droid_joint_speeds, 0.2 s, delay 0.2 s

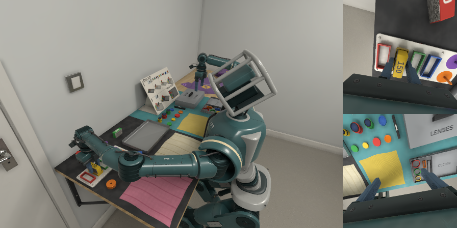R joints -3 119 20 97 121 -100 16, 363 -432 237, 0 0 -100, 0 -100 0, 110. L joints 97 40 -100 53 97 -89 14, 594 370 38, -1 0 -100, 2 -100 0, 33. Torso joints 250. Base. Camera -15 723 716, 40 -76 -51, -88 -48 2

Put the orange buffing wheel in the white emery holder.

[0.00, 0.02, 0.01, -0.02, 0.02, -0.01, -0.01, 0.00, 0.35, 0.06, -0.13, 0.10, 0.15, -0.23, 0.16, 0.38, -0.009, 0.000, 0.000, 0.00]
